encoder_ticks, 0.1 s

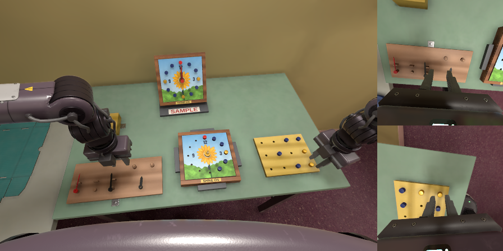R joints 95 83 -119 101 -66 -4 -1, 380 -451 54, 0 1 -100, -95 -31 0, 24. L joints 103 57 -119 128 -71 -6 -16, 353 215 112, 0 0 -100, 10 -99 0, 32. Torso joints 760. Base. Head 0 56. Camera 125 -2 658, 56 0 -83, 0 -100 0
3127,2990,695,3195,1296,2007,2040,24,3216,2694,692,3503,1243,1981,1868,32,760,0,0,2048,2047,2686

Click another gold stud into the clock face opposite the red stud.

3101,2977,686,3179,1332,2004,2035,24,3216,2694,691,3503,1244,1981,1869,32,760,0,0,2048,2048,2686
